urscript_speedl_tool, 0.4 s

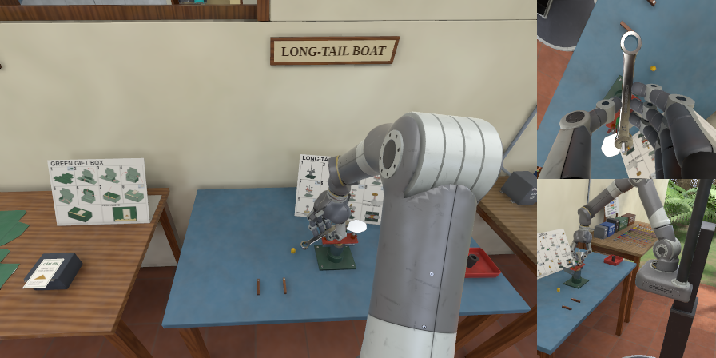R 199 697 578, -4 100 6, -56 -7 83, 12, tips 0 -20 176, 30 16 177, 0 15 178, -30 15 178. Base. Camera 928, 0 63 78, 100 0 0

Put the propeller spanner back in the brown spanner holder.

speedl(in_tool([0.041, -0.011, -0.005, 0.00, 0.00, -0.01]), a=5)
rq_move(255)
set_thumb([0.000, 0.000, 0.000])
set_index([0.000, -0.003, -0.003])
set_middle([0.000, 0.000, 0.000])
set_ring([0.000, 0.000, 0.000])
set_base([0.000, 0.000, 0.000])
